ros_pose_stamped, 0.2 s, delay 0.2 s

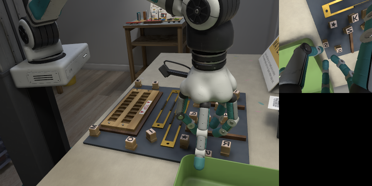R 607 -417 112, 2 7 -100, 100 3 2, 28, tips 0 -22 146, 113 -37 129, 13 18 147, -12 18 146, -110 -36 132. Base. Camera 523 -822 408, -12 89 -45, 99 8 -10
pose: {position: {x: 0.6067, y: -0.4168, z: 0.1116}, orientation: {x: -0.696, y: -0.717, z: -0.031, w: 0.016}}
gripper: {position: 0.0277}
thumb: {thumb_x: 0.0000, thumb_y: -0.0220, thumb_z: 0.1464}
index: {index_x: 0.1126, index_y: -0.0367, index_z: 0.1291}
middle: {middle_x: 0.0131, middle_y: 0.0176, middle_z: 0.1467}
ring: {ring_x: -0.0123, ring_y: 0.0178, ring_z: 0.1461}
little: {little_x: -0.1100, little_y: -0.0357, little_z: 0.1318}
base: {forward: 0.0000, left: 0.0000, turn_left: 0.000}

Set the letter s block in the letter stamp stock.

pose: {position: {x: 0.6074, y: -0.4162, z: 0.0921}, orientation: {x: -0.696, y: -0.717, z: -0.031, w: 0.016}}
gripper: {position: 0.0275}
thumb: {thumb_x: 0.0000, thumb_y: -0.0215, thumb_z: 0.1465}
index: {index_x: 0.1127, index_y: -0.0362, index_z: 0.1292}
middle: {middle_x: 0.0124, middle_y: 0.0182, middle_z: 0.1462}
ring: {ring_x: -0.0125, ring_y: 0.0181, ring_z: 0.1462}
little: {little_x: -0.1137, little_y: -0.0370, little_z: 0.1279}
